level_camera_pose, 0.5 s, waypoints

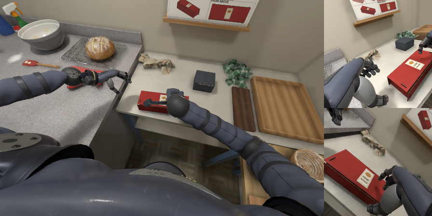R 38 518 331, -2 99 11, 5 -11 99, 47, tips 15 5 125, 15 90 125, 6 44 74, -10 40 66, -21 39 59. L -194 490 416, 48 88 -5, -51 23 -83, 63, tips 15 -8 124, 21 -85 125, 4 -86 125, -13 -86 122, -28 -89 109. Base. Camera 635, 0 86 51, 100 0 0
R509630333498599511505489599047t500500500i500500500m500500500r500500500l500500500 L452623354548588495449523417063t500500500i500500500m500500500r500500500l500500500 B500500500

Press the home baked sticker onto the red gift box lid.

R531624329491594533483466592050t500498500i500501500l500500499 Li499500500m500501499
